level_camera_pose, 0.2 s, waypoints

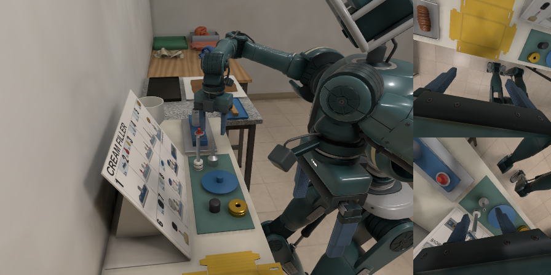R 21 428 793, 0 100 0, 92 0 -38, 58. L 172 331 320, 0 100 0, -12 0 99, 110. Base. Camera 567, 0 50 86, 100 0 0
R505607448500600500592500462058 L543583330500600500488500599110 B500500500

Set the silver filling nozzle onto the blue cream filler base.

R505610446499600500589500455058
